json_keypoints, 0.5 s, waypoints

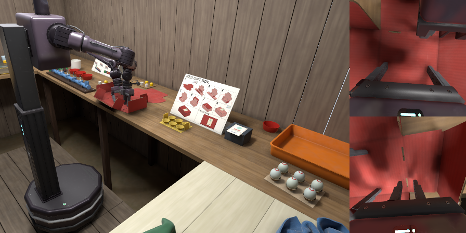R 457 -153 41, -8 0 -100, -1 -100 0, 30. L 487 -49 17, 0 -35 -94, -100 -1 0, 108. Base. Camera -385 -1446 698, 65 62 -44, 71 -70 6
{"right": {"points": [466.4, -152.7, 160.8, 457.4, -128.3, 41.1, 457.1, -177.9, 41.3]}, "left": {"points": [486.1, -7.0, 129.7, 422.7, -49.7, 17.3, 550.7, -48.3, 17.4]}, "base": [0.0, 0.0, 0.000]}

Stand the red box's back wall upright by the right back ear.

{"right": {"points": [494.2, -154.5, 234.4, 486.1, -129.7, 114.7, 485.9, -179.3, 114.7]}, "left": {"points": [481.1, -6.2, 116.2, 415.9, -46.8, 3.4, 545.9, -46.8, 3.1]}, "base": [0.1, 0.6, 0.000]}
